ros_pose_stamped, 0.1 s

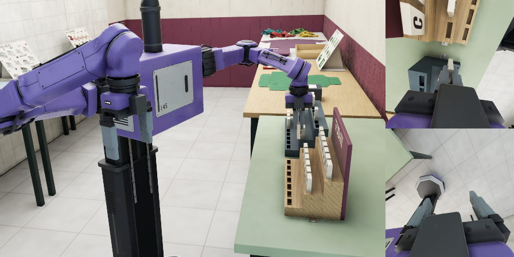R 328 -408 330, 0 0 -100, 0 -100 0, 94. L 406 379 142, 5 0 -100, -92 -39 -4, 11. Base. Camera 908 -959 648, -56 75 -34, 81 58 -4
right_pose: {position: {x: 0.3276, y: -0.4079, z: 0.3301}, orientation: {x: 1.000, y: 0.000, z: 0.000, w: 0.000}}
right_gripper: {position: 0.0940}
left_pose: {position: {x: 0.4060, y: 0.3793, z: 0.1423}, orientation: {x: -0.834, y: 0.551, z: -0.020, w: 0.014}}
left_gripper: {position: 0.0108}
base: {forward: 0.0000, left: 0.0000, turn_left: 0.000}

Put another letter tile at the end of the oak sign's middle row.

right_pose: {position: {x: 0.3276, y: -0.4078, z: 0.3302}, orientation: {x: 1.000, y: 0.000, z: 0.000, w: 0.000}}
left_pose: {position: {x: 0.4394, y: 0.3307, z: 0.1432}, orientation: {x: -0.833, y: 0.550, z: -0.048, w: 0.027}}
left_gripper: {position: 0.0000}
base: {forward: 0.0000, left: -0.0001, turn_left: 0.000}
